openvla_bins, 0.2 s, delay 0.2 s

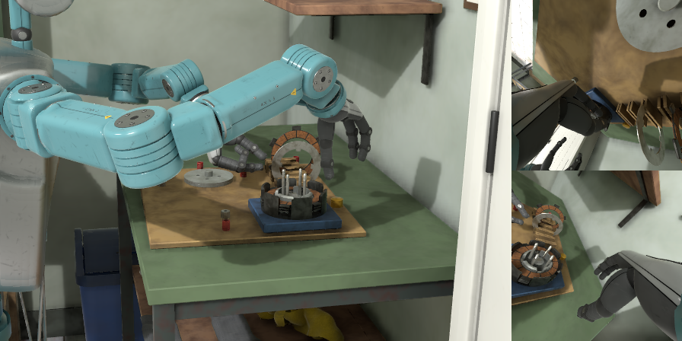R 147 -15 1439, 9 91 41, 61 -38 70, 70, tips 15 4 124, 21 89 125, 4 89 125. L 5 -20 1667, 94 33 3, 28 -85 45, 0, tips 15 -36 124, 16 -59 126, 6 -43 74. Base. Camera 561, 1 -96 -29

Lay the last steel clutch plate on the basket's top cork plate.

128 128 128 128 128 128 187 128 128 128 128 128 128 128 128 128 129 124 132 110 106 135 1 128 128 128 128 128 128 128 128 128 128 128 128
